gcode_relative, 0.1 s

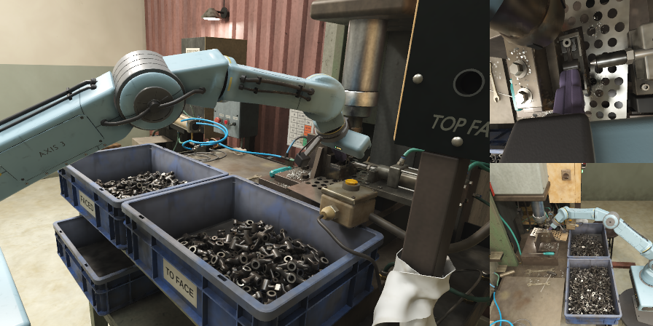R 813 -250 192, 67 9 -74, 1 -99 -12, 0. Base. Camera 126 -665 396, 65 70 -29, 74 -67 4

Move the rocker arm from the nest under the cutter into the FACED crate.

G91 G1 X0.0 Y0.0 Z0.0 A0.0 B0.0 C0.0 S15.0
